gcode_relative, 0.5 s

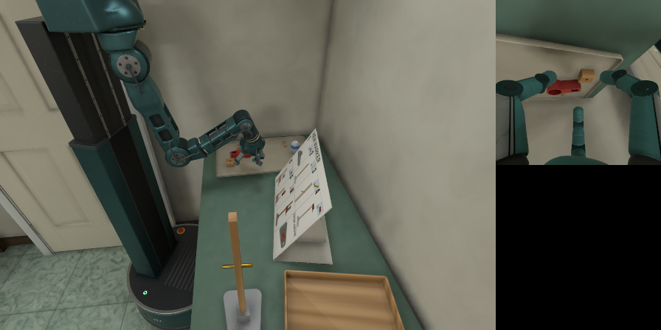R 336 226 833, -40 33 -85, -92 -16 37, 72, tips 0 -44 152, 38 22 153, -38 22 153. Base. Camera 624 -687 1517, -23 76 -61, 96 26 -4

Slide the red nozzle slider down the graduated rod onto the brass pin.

G91 G1 X-24.0 Y110.2 Z-17.3 A-7.7 B-12.2 C22.4 S71.7
